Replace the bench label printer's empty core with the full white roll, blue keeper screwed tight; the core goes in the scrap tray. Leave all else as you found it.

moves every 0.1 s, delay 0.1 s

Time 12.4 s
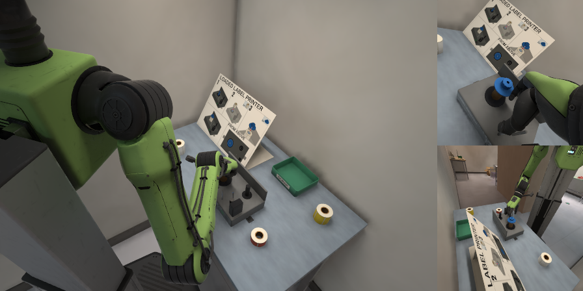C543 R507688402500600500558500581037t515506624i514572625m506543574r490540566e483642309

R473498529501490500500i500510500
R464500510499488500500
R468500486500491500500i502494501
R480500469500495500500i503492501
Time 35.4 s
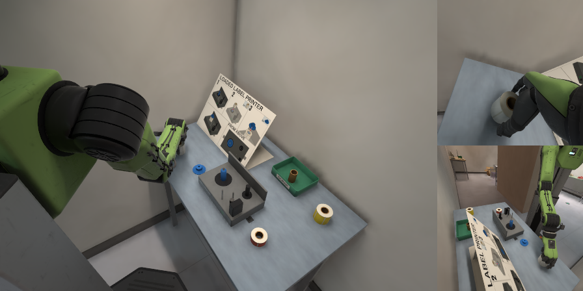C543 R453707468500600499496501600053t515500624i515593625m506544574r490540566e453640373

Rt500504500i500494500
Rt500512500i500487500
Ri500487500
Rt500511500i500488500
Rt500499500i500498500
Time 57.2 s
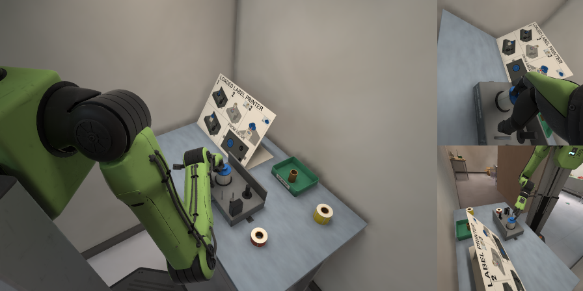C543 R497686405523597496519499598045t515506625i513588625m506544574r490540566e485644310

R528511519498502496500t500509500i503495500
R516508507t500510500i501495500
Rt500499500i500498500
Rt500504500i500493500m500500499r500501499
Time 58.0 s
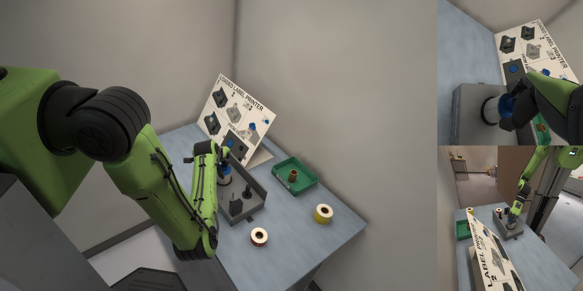C543 R506689415529596494518500598034t515512625i515579626m506544572r490540563e487645320

Rm500500497
Rm500500497r500501497
Rm500500497r500501497
R500499500501505503500
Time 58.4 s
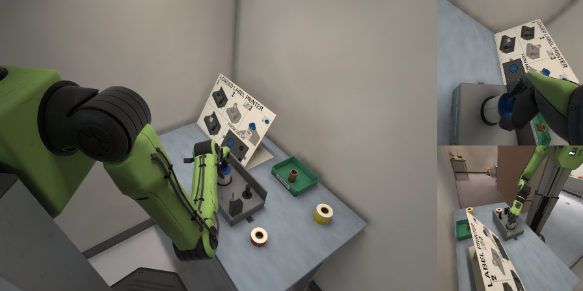C543 R506689415529596494518500598033t515513625i515579625m506544568r490541559e487645320

R501499500502512507500m500500497r500501498
R502499500503516509500
R502499500503517509500
R502499500504517509500m500501498r500501499
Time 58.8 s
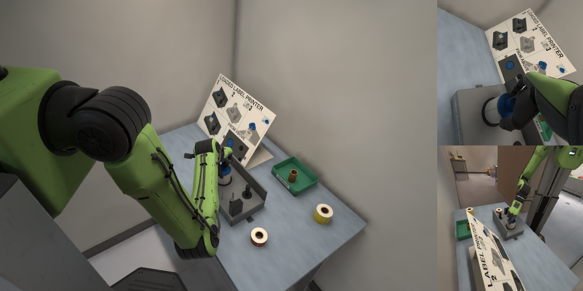C543 R506689415519598493534500594033t514513624i515579626m506544564r490542557e488645321

R502499499504517509500
R502499499505517509500
R502499499506517509500
R502499499507517509500
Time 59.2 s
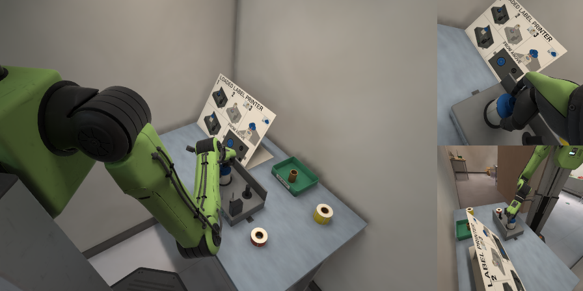C543 R506689414504600497556500583034t514513624i515579626m506545563r490543556e489644321

R502499499507516508500t504522497
R501499499506512506500
R501499499504508504500
R501499499504506503500
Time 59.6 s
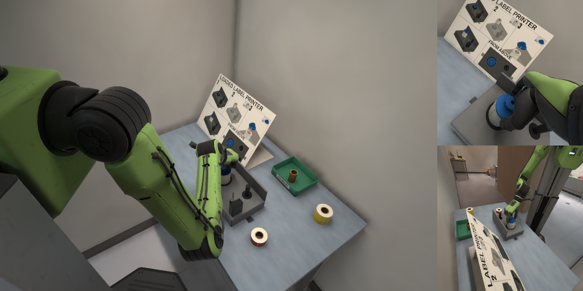C543 R506689414494600506571500570034t514513625i515579626m506545563r490543556e490644319

R500499500503505503500
R500499500503505503500
R500499500504505503500
R501499499507507505500
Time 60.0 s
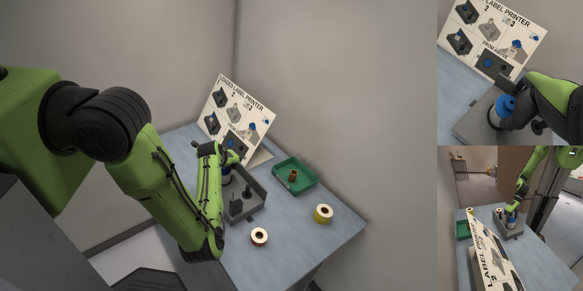C543 R507689414490599511576500564034t514512625i515579626m506545563r490543556e491643318

R501500498509510507500
R501499498508508506500
R500499499
hold
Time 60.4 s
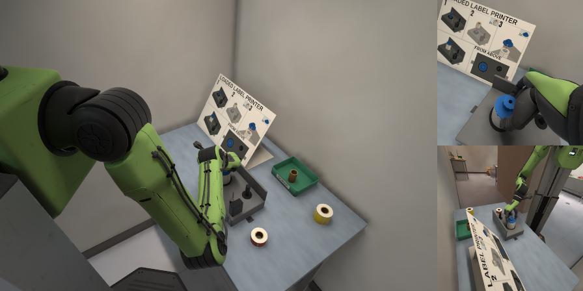C543 R507689414485596523583500556034t514512625i515579626m506545563r490543556e492642314

Rt505523496
Rt504520497i501482497
Rt502508499i501492499
Rt500499500i500501500
Rt500498500i501502500
Rt500497500i500503500
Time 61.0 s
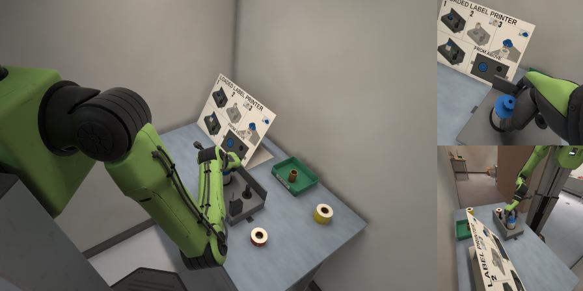C543 R507689414485596523583500556035t514512624i515580625m506545563r490543556e492642314

Rt500496500i500503500
Rt501494500i500507500m500499504r500499504
Rt501496500i500505500m500499506r500498506
Rt501499500m500500506r500498507
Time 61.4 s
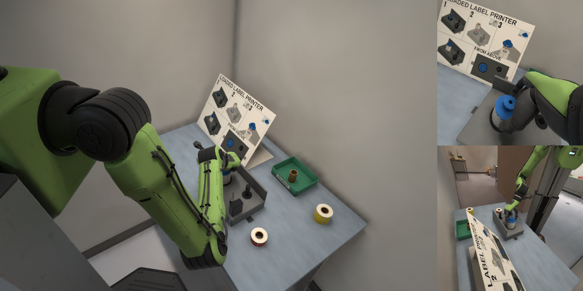C543 R506688414485596523583500556042t514507624i515585626m506545563r490542557e492642314

Rm500500506r500499505
Rm500500505r500499504
R500500501497497498500m500499504
R499500502493493495500
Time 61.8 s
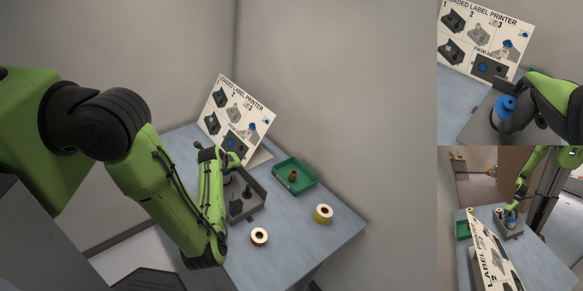C543 R507688414485596523583500556045t515506624i515588626m506544572r490540564e492642314

R498499502490490493500m500500501
R498499502490488492500
R498500502491487492500m500500501
R499500502492486492500
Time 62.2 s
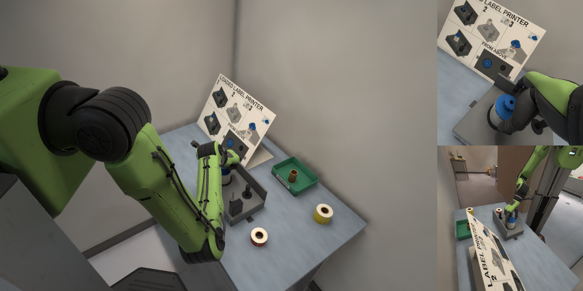C543 R506688414491599510575500566044t515506624i515588626m506543574r490540566e491643318

R499500501493486492500
R498500501494486493500
R498500501495486493500
R498500501495485492500
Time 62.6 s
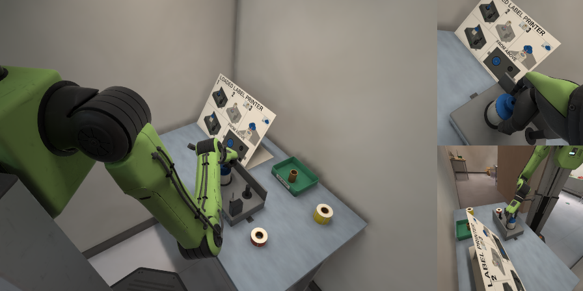C543 R506688414502600499560500580044t515506624i515588626m506543574r490540566e489644321

R498500501495485492500
R498500501496485492500
R498500500497485492500
R497500500497485492500
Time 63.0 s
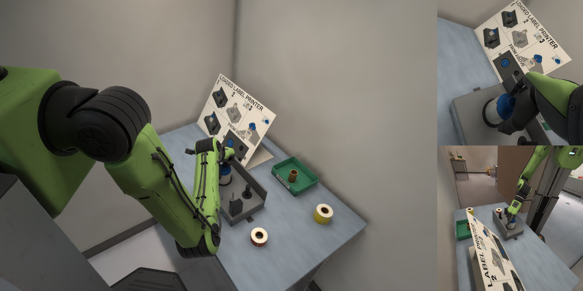C543 R506688415514599494542500591044t515506624i515588626m506543574r490540566e488645321

R497500500497485492500
R498500500498486492500
R499501500499490494500
hold
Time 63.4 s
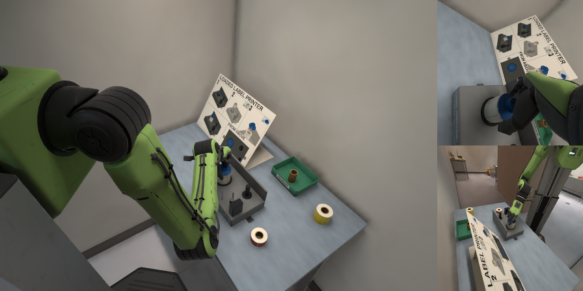C543 R506688415527596494521500598044t515506624i515588626m506543574r490540566e487645320

R499500500
Rt500502500i500498500
Rt500510500i500490500
Rt500504500i500496500
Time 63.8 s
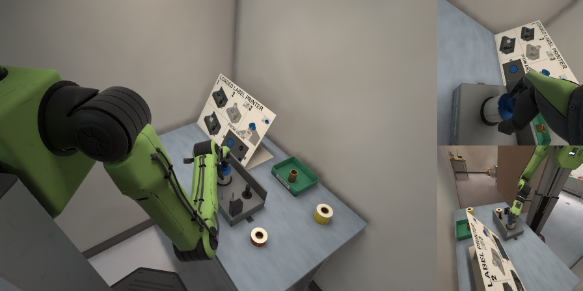C543 R506688415529595495517500598043t515507624i515586626m506543574r490540566e487645319

Rt500499500i500499500
Rt500504500i500495500m500500499
Rt501513499i501486499m500500497r500501498
Rt502522497i502478497r500500497
Rt502521497i502479496m500500497
Rt502522497i502477496m500500497r500500497
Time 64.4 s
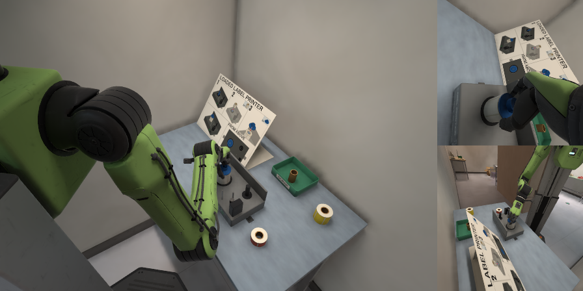C543 R506689415529596495518500598034t515513624i515580626m506543572r490540563e487645319

Rm500500497r500500497
Rt502522496m500500497
R499499500500500500500m500500497r500501497
hold
R499498500m500500497r500501497
R499498500501505503500
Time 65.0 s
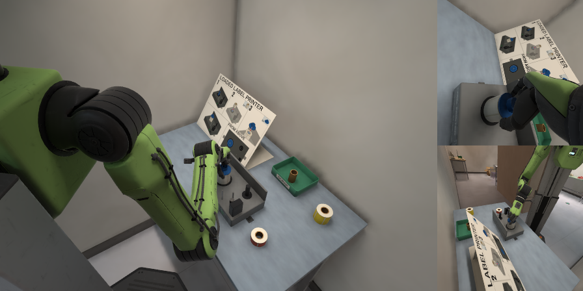C543 R506689414529596495518500598033t515513624i515580625m506543567r490541559e487645320

R500498500502512507500
R501498500503516509500m500501498r500501499
R501498500503517509500
R501498500504518509500
